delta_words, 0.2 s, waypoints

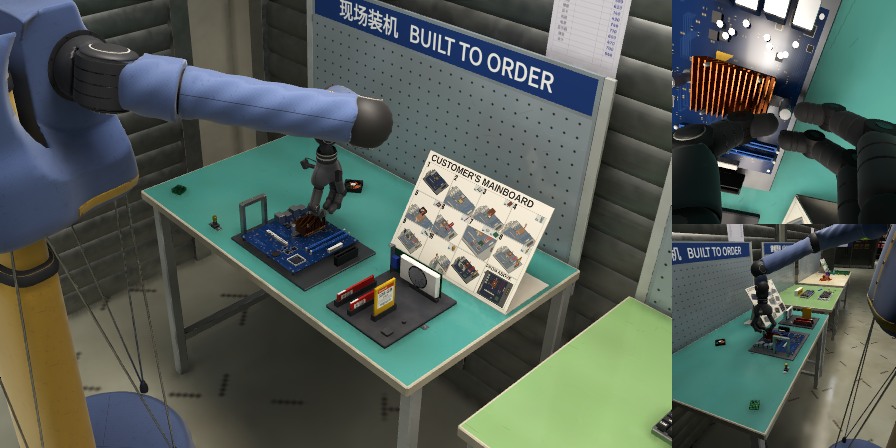R -22 1254 2004, -1 100 1, 57 0 82, 7, tips 0 -17 161, 15 19 163, -15 5 157. Base. Camera 1309, 0 54 84, 100 -1 0

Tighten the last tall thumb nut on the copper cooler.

R right 1 away 2 ccw 24 open 8t500498498i500499498m500512503 B500500500
